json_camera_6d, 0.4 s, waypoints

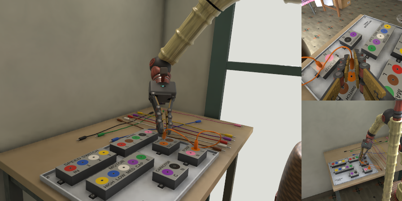R 42 84 665, 2 77 -64, -100 -4 -8, 10. Camera 316, 6 -97 -22
{"arm": {"position": [0.042, 0.084, 0.665], "rotation": [0.082, -0.634, -0.769, -0.996, -0.036, -0.076], "gripper": 0.010}}

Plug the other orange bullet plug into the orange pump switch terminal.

{"arm": {"position": [0.044, 0.100, 0.675], "rotation": [0.081, -0.635, -0.768, -0.996, -0.036, -0.076], "gripper": 0.000}}
